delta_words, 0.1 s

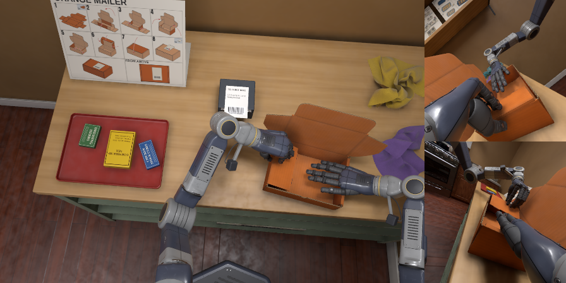R 384 1066 226, -36 93 -2, -86 -32 40, 27, tips 53 105 74, 27 143 97, 5 150 106, -18 144 97, -40 122 87. L 219 991 307, 40 91 -9, -89 41 19, 24, tips 14 -7 124, 21 -42 123, 4 -50 125, -13 -50 122, -27 -49 110. Base. Camera 1941, 0 94 35, 100 -1 0

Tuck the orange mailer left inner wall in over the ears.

R down 10 near 1 tipaway 0 open 1t501500500i500500500m500503496r500500500l500501500 L right 8 down 5 near 2 tipaway 2 cw 1 tipleft 9 close 14t501490500i500496501m500500500r501501499l500499500 B500500500
